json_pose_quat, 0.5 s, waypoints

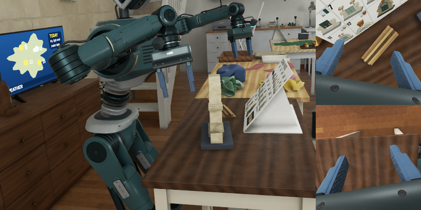R 304 -365 289, 19 -19 -96, -98 -14 -17, 66. L 451 391 281, 14 -15 -98, -72 -69 0, 74. Base. Camera 522 -1350 522, -27 93 -26, 96 26 -7
{"right": {"position": [0.304, -0.365, 0.289], "rotation": [0.007, 0.743, -0.655, 0.135], "gripper": 0.066}, "left": {"position": [0.451, 0.391, 0.281], "rotation": [0.041, 0.915, -0.391, 0.094], "gripper": 0.074}, "base": [0.000, 0.000, 0.000]}

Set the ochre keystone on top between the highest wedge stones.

{"right": {"position": [0.304, -0.366, 0.290]}, "left": {"position": [0.485, 0.529, 0.146], "rotation": [0.053, 0.947, -0.241, 0.204]}}
